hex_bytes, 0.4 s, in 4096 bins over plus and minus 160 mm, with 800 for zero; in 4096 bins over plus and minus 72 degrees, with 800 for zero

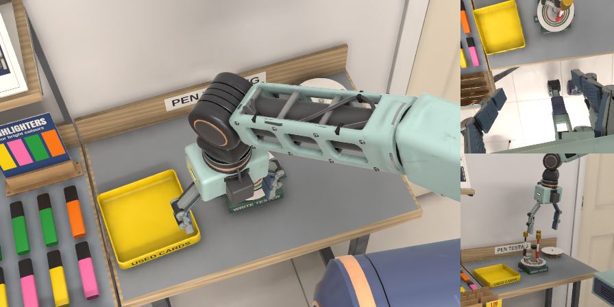R -53 898 505, -5 99 11, 91 0 41, 121. Base. Camera 1159, -5 83 56, 100 6 0

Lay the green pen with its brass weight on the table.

8048357FB8048247B233F800800800
